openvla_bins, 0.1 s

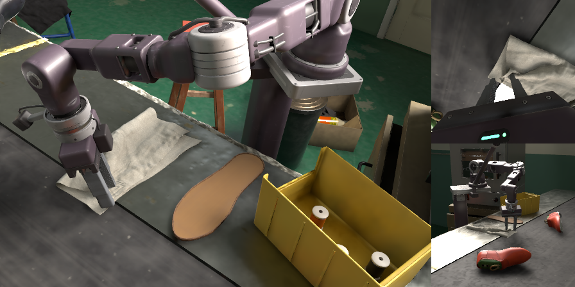R -196 86 773, 16 74 65, -13 -64 76, 36. Camera 1380, 11 -76 -64

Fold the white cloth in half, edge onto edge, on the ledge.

129 129 126 129 128 128 99
